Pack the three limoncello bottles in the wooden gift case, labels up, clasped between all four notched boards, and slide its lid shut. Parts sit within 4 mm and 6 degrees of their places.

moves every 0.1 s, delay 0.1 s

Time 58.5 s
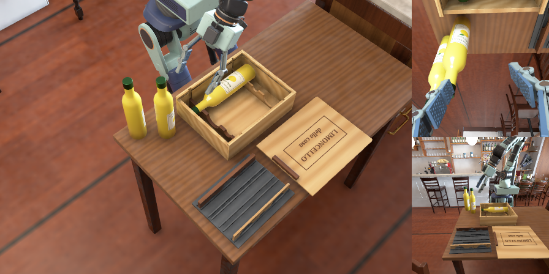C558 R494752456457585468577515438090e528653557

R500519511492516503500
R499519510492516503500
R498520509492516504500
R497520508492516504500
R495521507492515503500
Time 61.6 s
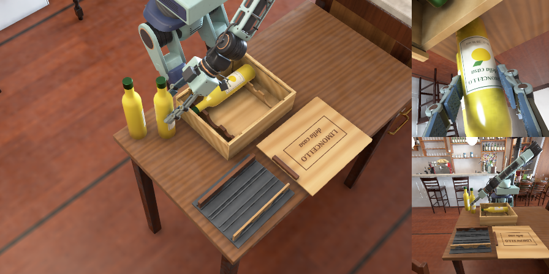C558 R472791457434571474536500407055e559689533

R500499500500500500490
R500493500
R500485499
R501473499500499499500
R504463498500499498500
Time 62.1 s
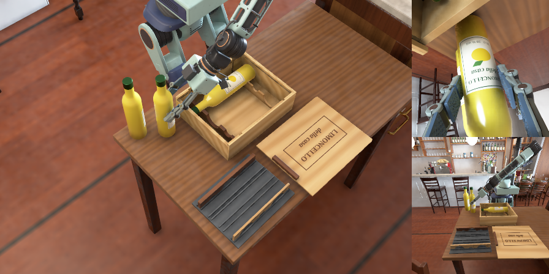C558 R472787457435571474537500407055e558687534

R508458495502498495500
R512457490503496491500
R515461486504494487500
R518465485505493485500
R521467483505493484500
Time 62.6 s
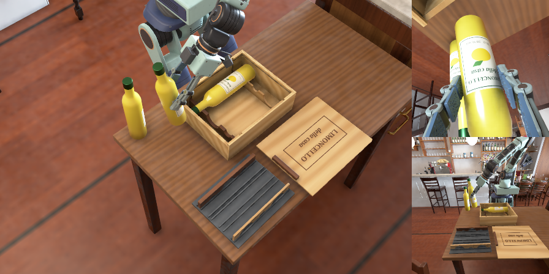C558 R478766453450583475543499410055e542667541

R522468481504493484500
R525470480504493484500
R527471481505493484500
R531473484505493484500
R533476487504493484500
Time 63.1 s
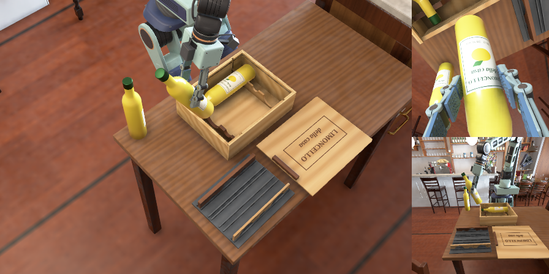C558 R492750443484597482554494416055e519657538

R537481491504493484500
R539486495504494484500
R541493501505494484500
R540499508505493483500
R537507514505493483500
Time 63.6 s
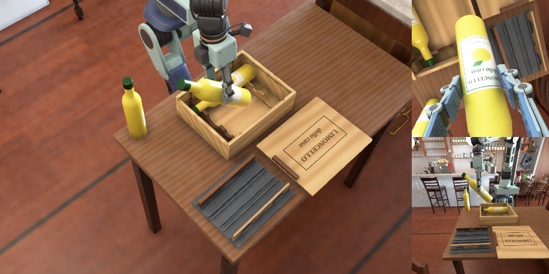C558 R511745441513599491560485422055e515658533

R533512519505494484500
R529517522505494484500
R525520524506493483500
R520522525506493483500
R518525526506494484500
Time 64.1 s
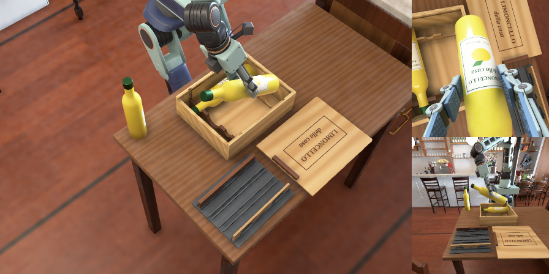C558 R527755452543590505564473428055e511659530

R516526525506494484500
R515528524506493484500
R512531520506493484500
R511534520506494485500
R508534514504496489500
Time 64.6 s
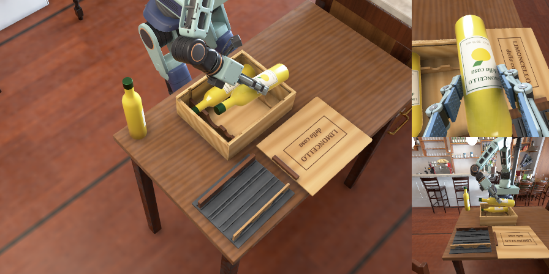C558 R536772464567572521563462432055e507666519

R505530510502497493500
R502523506
R500515502501500499500
R499506501
R499500500500500499500
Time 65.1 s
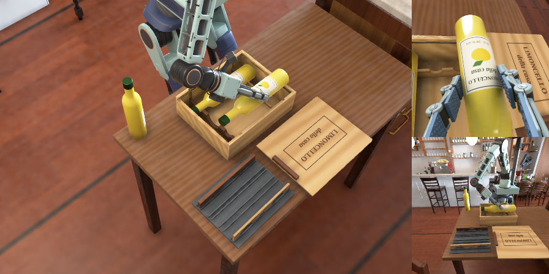C558 R538786468572565526561459433055e505676508

hold
hold
hold
R499505501
R498513502500500499500
R498522501
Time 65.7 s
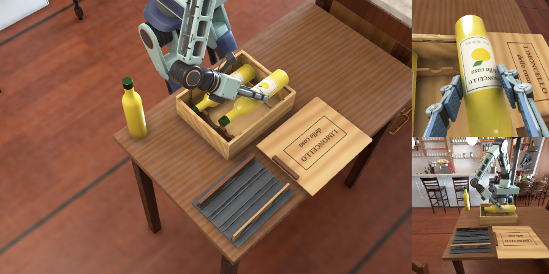C558 R538787468572565525561458433055e505677507

R499528500
R500531500e503522484
R500529501
R499521501
R499513500
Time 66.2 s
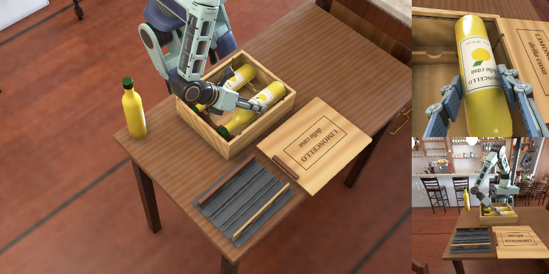C558 R538803468572564526561458433055e505687500

R499509500
R499507500
hold
hold
R500500501500500500510
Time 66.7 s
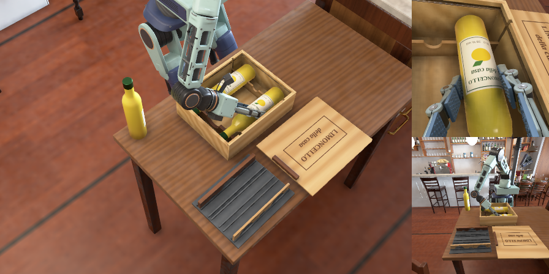C558 R538808468573564525561458433055e505691497

R500500501500500500508
hold
R499501500
R498500500
R494496498
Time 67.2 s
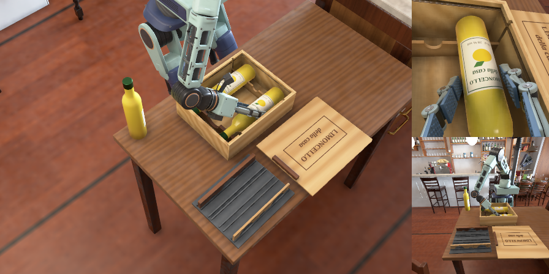C558 R537808469573564525561458433063e505691497

R489490496
R482483493
R475478491
R469473489
R465470488
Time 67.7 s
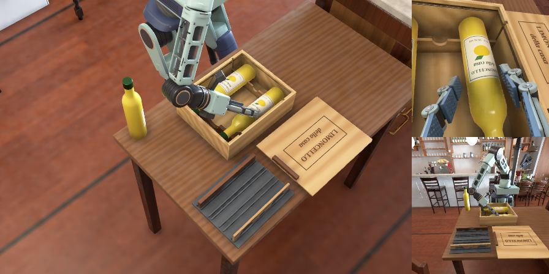C558 R530802466573564525561458433063e501688499

R467472488499500501500
R472477488498501504500
R476481487496502508500
R476483485493503512500
R478487485491503515500
